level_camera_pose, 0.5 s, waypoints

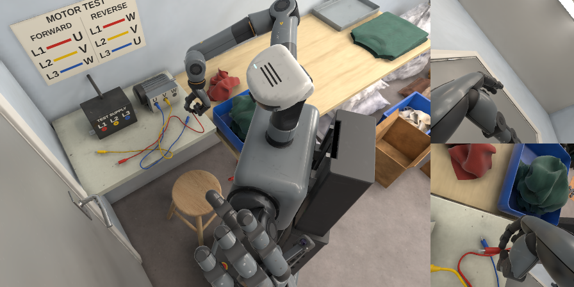R -109 924 781, -57 76 -30, 79 61 3, 0, tips 16 38 107, 24 52 109, 6 45 63, -13 42 57. L 6 303 118, -57 -58 58, -18 78 60, 96, tips 17 13 122, 29 -106 123, 6 -107 125, -18 -107 121. Base. Camera 986, -1 83 56, 100 1 0
R473731445443576470579561503000t500500500i500500500m500500500r500500500 L501576279443442558482578560096t500500500i500500500m500500500r500500500 B500500500

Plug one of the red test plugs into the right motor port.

R464734457442577472580559495000t503510496i499491494r500499501 L501576280443442558482578560096
